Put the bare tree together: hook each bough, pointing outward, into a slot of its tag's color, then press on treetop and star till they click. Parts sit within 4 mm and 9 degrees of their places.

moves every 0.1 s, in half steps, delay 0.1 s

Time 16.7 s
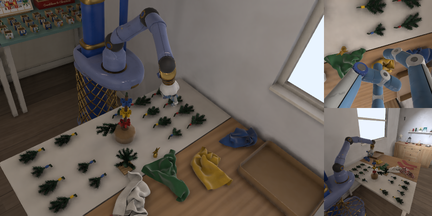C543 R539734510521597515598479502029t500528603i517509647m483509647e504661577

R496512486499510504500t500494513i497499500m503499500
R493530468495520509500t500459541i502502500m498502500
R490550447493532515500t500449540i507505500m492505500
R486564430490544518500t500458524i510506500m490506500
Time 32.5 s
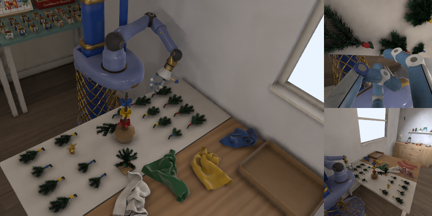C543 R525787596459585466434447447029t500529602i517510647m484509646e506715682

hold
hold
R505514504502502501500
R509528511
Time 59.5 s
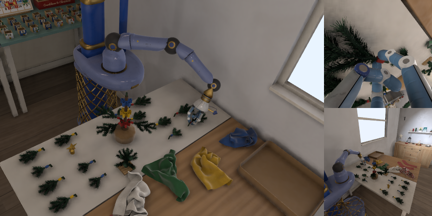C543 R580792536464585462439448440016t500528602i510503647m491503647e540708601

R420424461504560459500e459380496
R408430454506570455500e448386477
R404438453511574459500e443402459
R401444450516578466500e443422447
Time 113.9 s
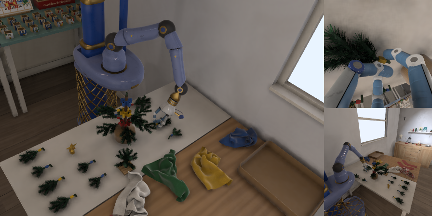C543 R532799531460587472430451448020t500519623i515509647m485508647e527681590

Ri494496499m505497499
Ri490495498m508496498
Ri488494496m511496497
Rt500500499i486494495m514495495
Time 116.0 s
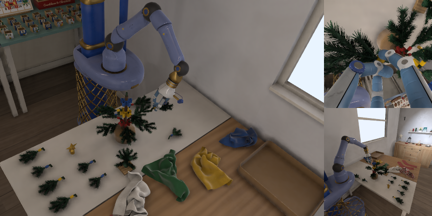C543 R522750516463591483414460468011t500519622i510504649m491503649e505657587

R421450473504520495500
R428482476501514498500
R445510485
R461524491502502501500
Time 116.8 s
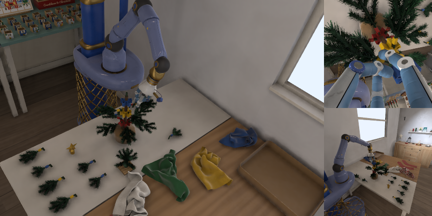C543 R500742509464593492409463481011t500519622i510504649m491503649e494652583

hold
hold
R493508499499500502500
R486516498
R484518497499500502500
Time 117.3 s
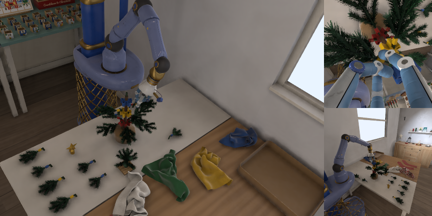C543 R499743509464593492409463481011t500519622i510504649m491503649e495652583

R488516498
R493512499
R498508499
R498508499
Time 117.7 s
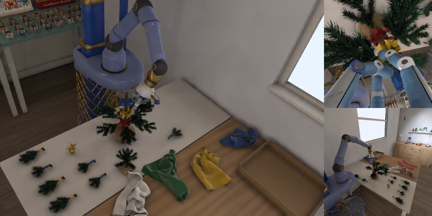C543 R497746508463593491409462481011t500519622i510504649m491503649e495652583

R498508499501500498500
hold
hold
hold
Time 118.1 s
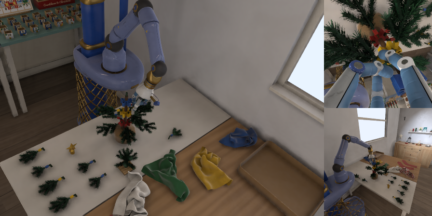C543 R496748508464593492409463481011t500519622i510504649m491503649e495653582

R499500502500500494500
R497500500502500491500
R496502499501500496500
R497504497
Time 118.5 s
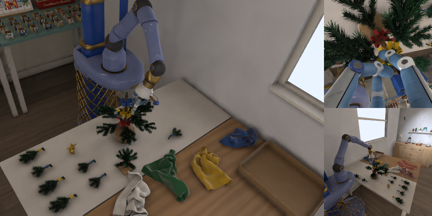C543 R496748508467594492408466481011t500519622i510504649m491503649e494652582

R496506499502500488500
R493506499505500475500
R493506499505500478500
R497506500
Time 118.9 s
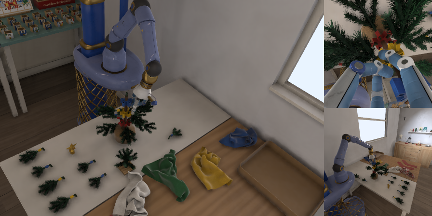C543 R495749508475597494406474480011t500519622i510504649m491503649e490651581

R500504500500500497500
hold
hold
hold
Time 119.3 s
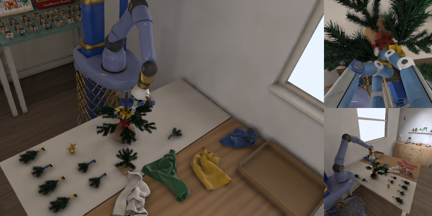C543 R495750508479598495404478480011t500519622i510503649m491503649e489650580

Rt500501498i506504500m492504500
Ri509505500m491505499
Rt500500499
R500500500i507504500m493505500
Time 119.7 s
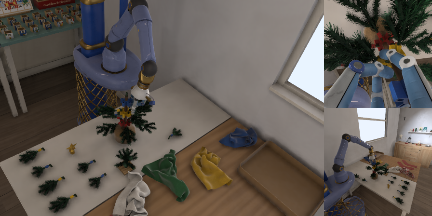C543 R495750508479598495404478480019t500520620i515507649m485506648e489650580

Rt500500498i501502499m498503500
Rt500500497i499501499m501501500
Ri498500498m502500499
hold
Ri499500499
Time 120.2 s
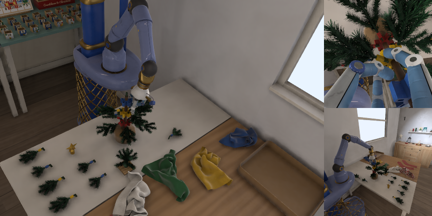C543 R495750508479598495404478480023t500520617i517509647m483509647e489650580

hold
Ri500501500
Rt500500501
R500498500
R504490501499500510500t500500502
R512480502496500520500
R527464505495500522500
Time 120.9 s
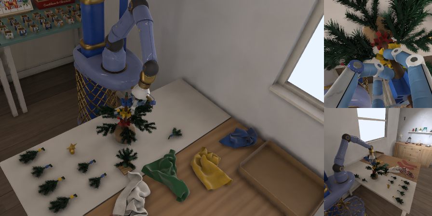C543 R496748508473596494406472480022t500519620i517510647m483509647e491651581

R537450505497496519500t500501498
R548446496506480508500t500500501
R554450483517462499500t500499503
R551462464526442491500t500499504
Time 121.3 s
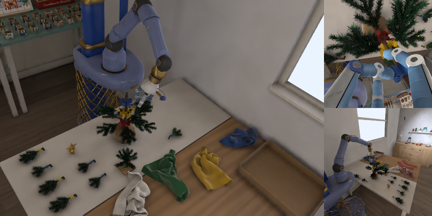C543 R504739508466594492411466471023t500520620i517510647m483509647e494652583

R544478448530426486500
R536490442533418483500
R532494441531414482500
R528496439525414479500
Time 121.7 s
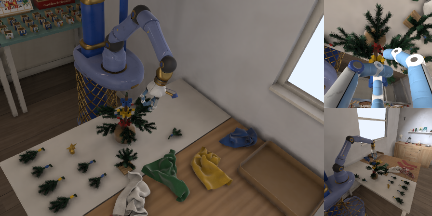C543 R513734498478597499438485423022t500519623i517510647m483509647e493657573

R525498443521420478500
R519500456514436483500
R513500469509456486500
R507500485504478493500
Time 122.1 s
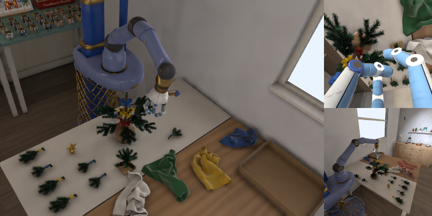C543 R518734487489599504484502401022t500519623i517510647m483509647e491665560

hold
hold
hold
hold
B500497500
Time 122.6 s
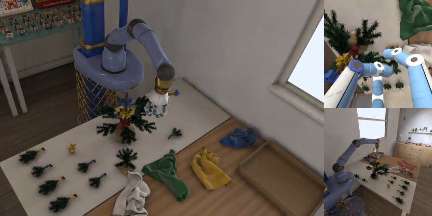C543 R519734486491599504490503401022t500519623i517510647m483509647e490667557

B500491500
B500484500
B500477500
B500471500
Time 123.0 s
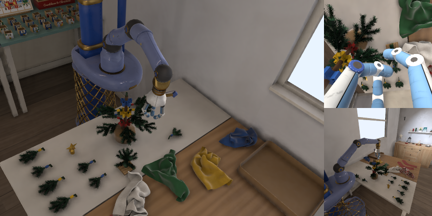C543 R515734483491599504490503401022t500519623i517510647m483509647e488667555

B499465499
B499460499
B500454500
B500451500
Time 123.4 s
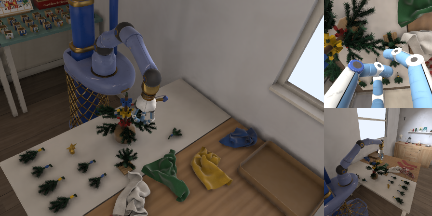C543 R501734471491600504490503401022t500519623i517510647m483509647e473667542

B499447499
B499443499
B499440500
R500500497 B499439500
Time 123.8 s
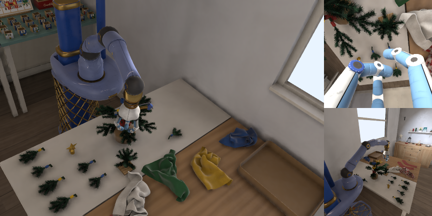C543 R486734458491600504489503401022t500519623i517510647m483509647e460667531

B499439499
B500438499
B500440499
B499440499
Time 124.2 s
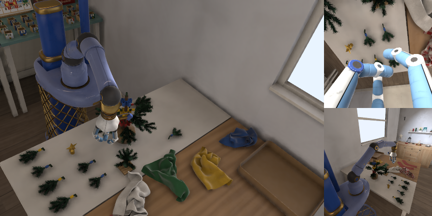C543 R464734438491600504489503401022t500519623i517510647m483509647e436667509

B499443499
B499447500
B500451500
B500454499
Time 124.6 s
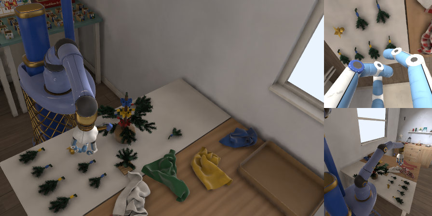C543 R448734425491600504489503401022t500519623i517510647m483509647e422667498

B500459499
B499465500
B499472500
B500478500
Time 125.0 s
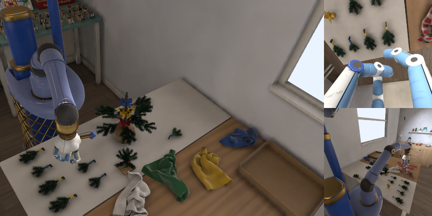C543 R435734414491600504489503401022t500519623i517510647m483509647e409667486

B500485500
B500491500
hold
hold
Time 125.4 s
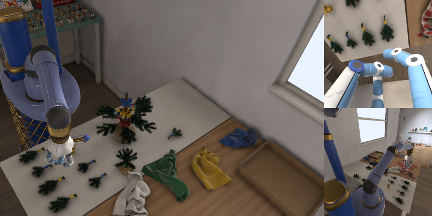C543 R431734410491600504489503401022t500519623i517510647m483509647e403667481

hold
hold
R498510499503486497500
R498524496505470491500
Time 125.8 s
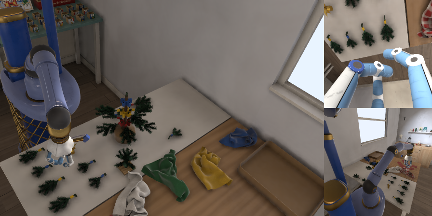C543 R431734410491600504490503401022t500519623i517510647m483509647e403667481

R495540493507450485500
R494550492508434481500
R494558492508426478500
R493562489506422474500
